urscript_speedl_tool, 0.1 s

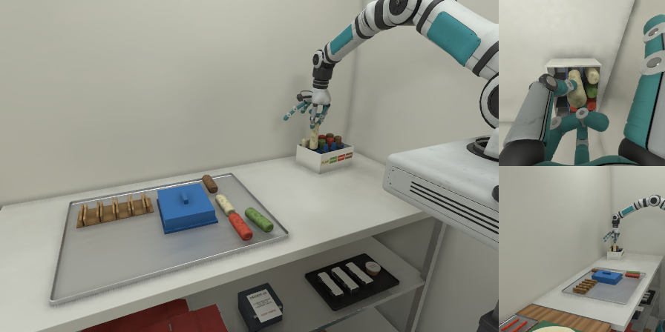R 264 323 1208, -6 99 9, 36 -6 93, 95, tips 0 -26 146, 111 -36 130, 69 95 129, -13 19 147, 20 6 93. Base. Camera 1375, 0 39 92, 100 0 0

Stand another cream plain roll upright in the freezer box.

speedl(in_tool([-0.011, -0.008, 0.134, 0.02, -0.02, -0.02]), a=5)
rq_move(126)
set_thumb([0.000, 0.000, 0.000])
set_index([0.000, 0.000, 0.000])
set_middle([0.000, 0.000, 0.000])
set_ring([0.000, 0.000, 0.000])
set_little([0.000, 0.000, 0.000])
set_base([0.000, 0.000, 0.00])
